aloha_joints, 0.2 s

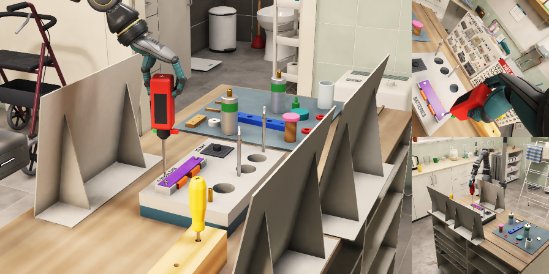R joints -31 15 -5 94 -10 36 17, 520 222 288, -1 -1 -100, 97 26 -1, 36, tips 11 15 104, 20 63 106, 5 64 105. Torso joints 583. Base. Camera 1146 -790 689, -43 82 -39, 89 46 -1
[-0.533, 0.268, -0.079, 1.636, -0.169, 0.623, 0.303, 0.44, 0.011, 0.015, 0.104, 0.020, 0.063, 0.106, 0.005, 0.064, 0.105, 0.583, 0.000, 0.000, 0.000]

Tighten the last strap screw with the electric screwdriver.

[-0.539, 0.277, -0.081, 1.645, -0.177, 0.607, 0.316, 0.26, 0.014, 0.049, 0.093, 0.018, 0.046, 0.101, 0.005, 0.047, 0.099, 0.583, 0.000, 0.000, 0.000]
